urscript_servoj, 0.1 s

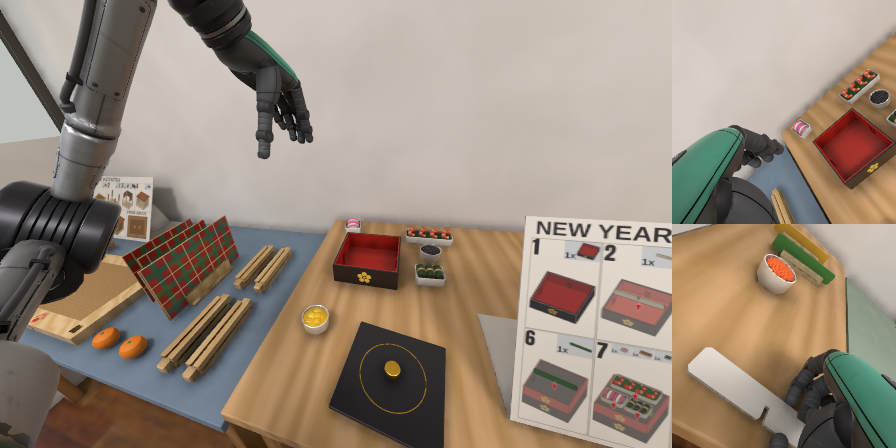R joints 82 89 -92 44 142 -53 -68, 404 -746 -4, 3 -2 -100, 100 7 3, 16, tips 17 23 106, 17 66 108, 6 43 74, -10 40 66, -22 39 60. L joints 110 52 -45 102 76 -114 40, 486 252 383, 0 0 -100, -100 0 0, 96, tips 15 12 123, 21 -106 124, 4 -106 125, -13 -107 122, -28 -104 102. Torso joints 185. Base. Head 23 19. Camera 177 37 436, 79 37 -49, 38 -92 -8
servoj([1.4317, 1.5593, -1.6060, 0.7760, 2.4775, -0.9330, -1.1855]) # right
rq_move(211) # right
set_thumb([0.017, 0.023, 0.106]) # right
set_index([0.017, 0.066, 0.108]) # right
set_middle([0.006, 0.043, 0.074]) # right
set_ring([-0.010, 0.040, 0.066]) # right
set_little([-0.022, 0.039, 0.060]) # right
servoj([1.9125, 0.9080, -0.7790, 1.7783, 1.3307, -1.9915, 0.6973]) # left
rq_move(0) # left
set_thumb([0.015, 0.012, 0.123]) # left
set_index([0.021, -0.106, 0.124]) # left
set_middle([0.004, -0.106, 0.125]) # left
set_ring([-0.013, -0.107, 0.122]) # left
set_little([-0.028, -0.104, 0.102]) # left
set_torso([0.185])
set_base([0.000, 0.000, 0.0000])
set_head([0.4019, 0.3254])

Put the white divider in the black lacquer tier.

servoj([1.4294, 1.5555, -1.6078, 0.7708, 2.4848, -0.9325, -1.1904]) # right
rq_move(221) # right
set_thumb([0.017, 0.025, 0.106]) # right
set_index([0.017, 0.063, 0.107]) # right
set_middle([0.006, 0.044, 0.074]) # right
set_ring([-0.010, 0.040, 0.065]) # right
set_little([-0.021, 0.039, 0.059]) # right
servoj([1.9132, 0.9061, -0.7801, 1.7768, 1.3297, -1.9917, 0.6972]) # left
set_base([0.000, 0.000, 0.0003])
